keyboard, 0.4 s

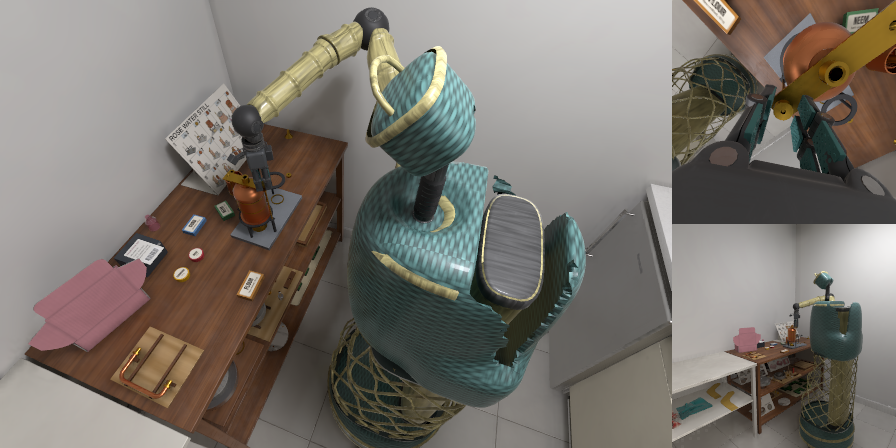R -251 803 823, 0 100 0, -22 0 98, 32. Base. Camera 1091, -1 78 62, 100 1 0

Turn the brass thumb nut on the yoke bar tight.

> s1 x32
